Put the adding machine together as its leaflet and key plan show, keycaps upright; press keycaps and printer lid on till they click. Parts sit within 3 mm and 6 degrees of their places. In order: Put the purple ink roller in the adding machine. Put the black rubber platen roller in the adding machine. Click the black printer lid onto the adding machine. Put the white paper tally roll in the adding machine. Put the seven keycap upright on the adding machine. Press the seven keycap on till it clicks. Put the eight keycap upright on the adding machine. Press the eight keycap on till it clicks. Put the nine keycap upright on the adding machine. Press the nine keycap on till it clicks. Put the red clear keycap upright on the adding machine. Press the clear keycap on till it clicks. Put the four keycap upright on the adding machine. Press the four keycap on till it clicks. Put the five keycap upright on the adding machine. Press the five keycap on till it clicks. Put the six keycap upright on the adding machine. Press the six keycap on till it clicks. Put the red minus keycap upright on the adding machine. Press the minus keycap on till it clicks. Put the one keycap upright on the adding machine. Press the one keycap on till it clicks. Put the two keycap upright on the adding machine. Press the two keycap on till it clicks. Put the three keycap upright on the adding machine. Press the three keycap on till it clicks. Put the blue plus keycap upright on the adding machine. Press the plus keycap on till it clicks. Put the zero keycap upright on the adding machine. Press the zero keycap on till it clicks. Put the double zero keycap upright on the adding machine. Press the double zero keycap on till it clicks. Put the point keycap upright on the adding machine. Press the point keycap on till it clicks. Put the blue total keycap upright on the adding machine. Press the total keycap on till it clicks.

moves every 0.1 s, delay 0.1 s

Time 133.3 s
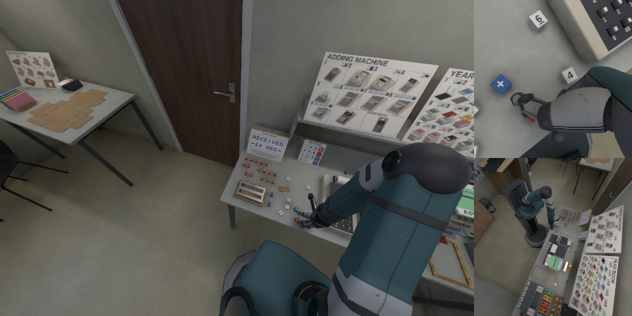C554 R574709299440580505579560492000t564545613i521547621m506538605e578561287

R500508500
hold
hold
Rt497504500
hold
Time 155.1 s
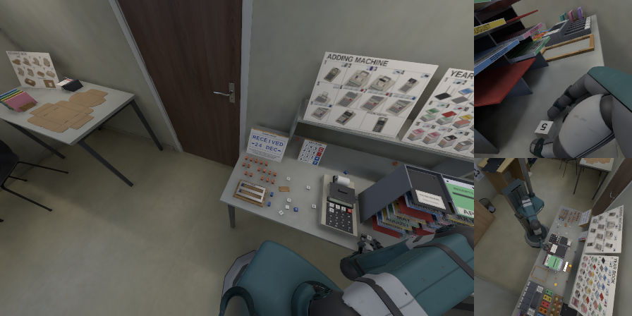C554 R656710281541547578589500454021t515522625i515572626m506544574e627602260

Rt500507500i500493500
Rt500506500i500493500
Rt500505500i501493500
Rt500506500i501493500
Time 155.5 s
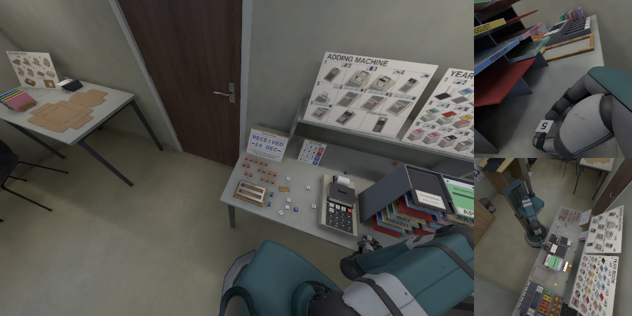C554 R656710281541547578589500454008t515531625i515563626m506544574e627602260

Rt500502499i500496499
Rt501506498i501493498m500500499
Rt500508497i501492497m500500497
Rt500510497i501492497
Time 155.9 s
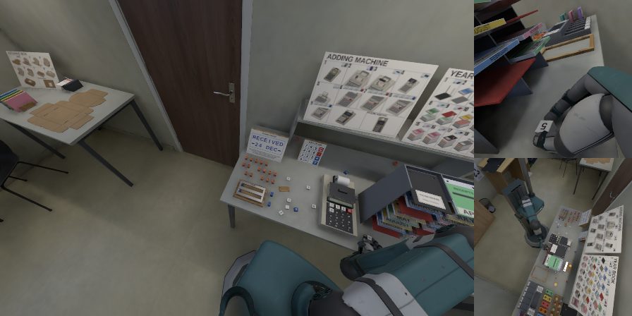C554 R656710281541547578589500454006t515531625i516561626m506544573e627602260

Ri501492498m500500497
Rt501508498m500500497
hold
Rm500500497
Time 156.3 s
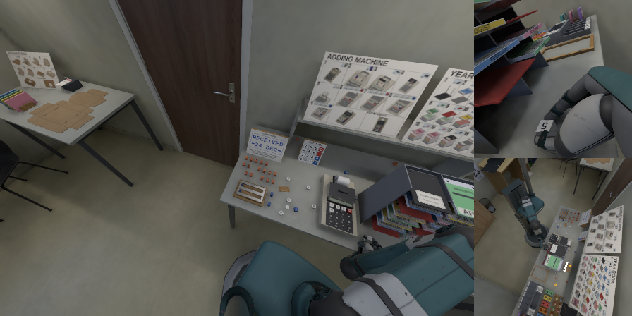C554 R656710281541547578589500454006t515532624i515561626m506544570e627602260

hold
R503494498t501508498m500500497
R508484495500502500500
R519477486500505500500m500500497
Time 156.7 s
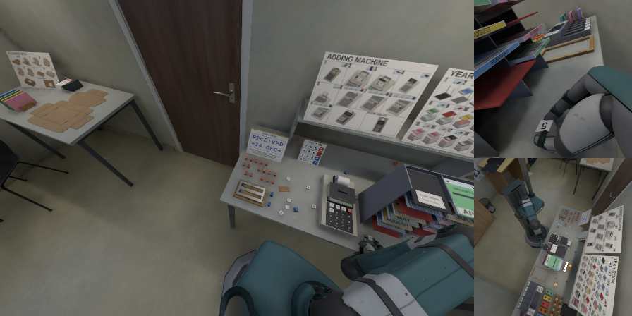C554 R657707280542547578588500453006t515532624i515561626m506544567e627599259

R533476475500508500500
R543482466500511500500
R547489462501512500500
R547498462501511500500
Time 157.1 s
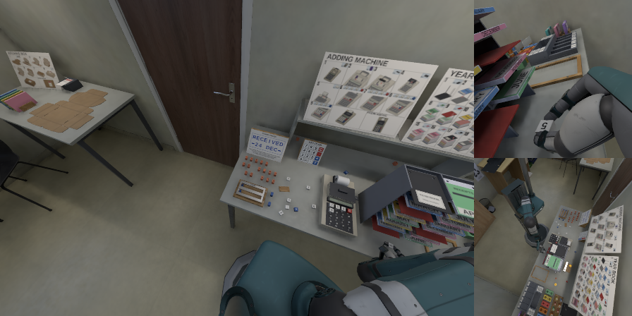C554 R671700270550547573582500443006t515532624i515561626m506544565e628591251

R546507463500510500500
R540515468499508500500
R531519476499505500500
R519520485499503500500
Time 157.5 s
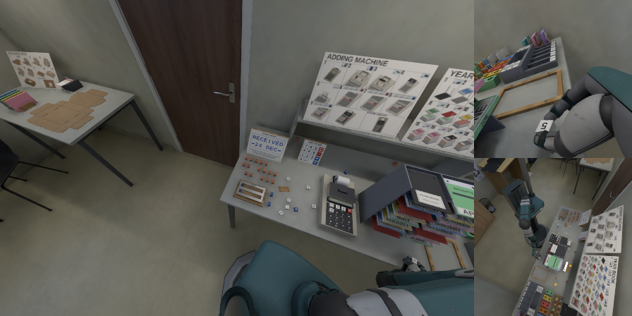C554 R689705256559546566574500433006t515532624i515561626m506544565e631595239

R508518492
R502512496
R500505498
hold
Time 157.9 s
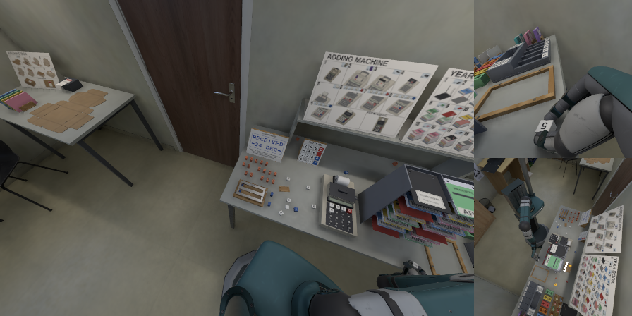C554 R692710254560547565573500432006t515532624i515561626m506544565e633600238

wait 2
Rt501504499i501496499
Rt501500500i500499500
Rt500498500i500502500
Rt499496500i499504500
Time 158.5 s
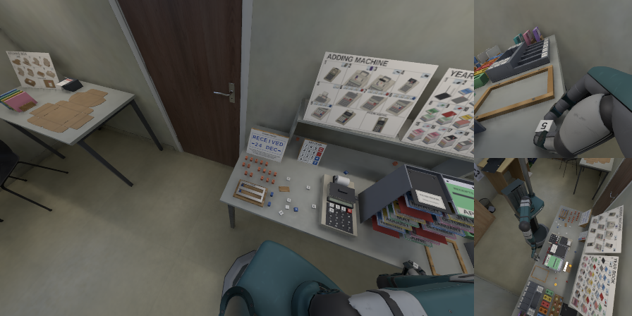C554 R692710254560547564573500432007t516531625i516562626m506544565e633600238

Rt499491500i499510499m500500502
Ri500508499m500501504
Rt500496500i500505499m500500504
Rm500500503
